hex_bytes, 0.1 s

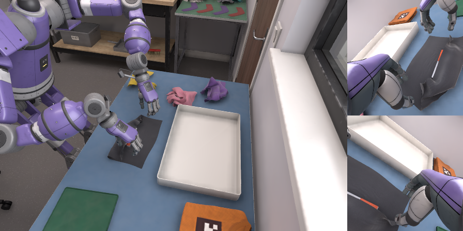R -157 690 541, -8 100 2, 97 9 -24, 50, tips 15 14 124, 21 79 125, 4 79 125, -13 80 122. L -106 691 750, -11 99 0, -66 -8 75, 39, tips 14 -20 124, 21 -74 125, 4 -74 125, -13 -75 122. Base. Camera 762, 2 69 72, 100 -3 0

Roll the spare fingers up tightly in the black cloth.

8457D68057E47FD7F36A28007EA8008008168008008168008008228007D68047F581B7E5801969800800800800800800800800800800800800800800800
